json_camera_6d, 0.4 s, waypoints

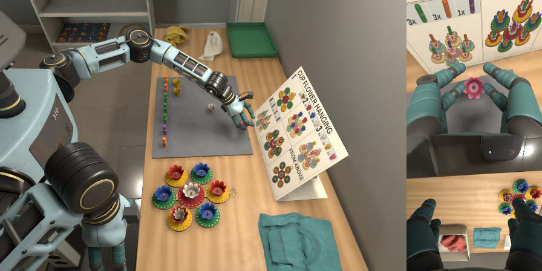R -157 194 510, -3 65 76, -2 -76 65, 112, tips 19 -66 131, 19 66 131, -19 66 131, -19 -66 131. L 181 -56 1101, 61 59 53, -16 75 -64, 26, tips 19 21 131, 19 -21 131, -19 -22 132, -19 22 132. Base. Camera 881, 3 -65 -76
{"right": {"position": [-0.157, 0.194, 0.510], "rotation": [-0.999, -0.002, -0.038, -0.023, -0.763, 0.646], "gripper": 0.112, "thumb": [0.019, -0.066, 0.131], "index": [0.019, 0.066, 0.131], "middle": [-0.019, 0.066, 0.131], "ring": [-0.019, -0.066, 0.131]}, "left": {"position": [0.181, -0.056, 1.101], "rotation": [0.774, -0.307, -0.553, -0.162, 0.749, -0.642], "gripper": 0.026, "thumb": [0.019, 0.021, 0.131], "index": [0.019, -0.021, 0.131], "middle": [-0.019, -0.022, 0.132], "ring": [-0.019, 0.022, 0.132]}, "base": [0.000, 0.000, 0.000]}

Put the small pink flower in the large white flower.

{"right": {"position": [-0.157, 0.194, 0.510], "rotation": [-0.999, -0.002, -0.038, -0.023, -0.763, 0.646], "gripper": 0.112, "thumb": [0.019, -0.066, 0.131], "index": [0.019, 0.066, 0.131], "middle": [-0.019, 0.066, 0.131], "ring": [-0.019, -0.066, 0.131]}, "left": {"position": [0.171, -0.061, 1.074], "rotation": [0.774, -0.304, -0.556, -0.167, 0.748, -0.642], "gripper": 0.026, "thumb": [0.019, 0.022, 0.131], "index": [0.019, -0.021, 0.131], "middle": [-0.019, -0.019, 0.131], "ring": [-0.019, 0.020, 0.131]}, "base": [0.000, 0.000, 0.000]}
